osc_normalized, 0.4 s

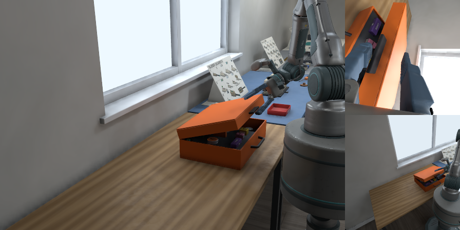R 382 -89 249, 51 76 -41, 55 7 83, 68. Base. Camera -247 1276 685, 58 -75 -32, -80 -60 -3

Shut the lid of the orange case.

[-0.108, -0.018, -0.451, 0.068, 0.011, 0.099, -0.50, 0.000, 0.000, 0.000]
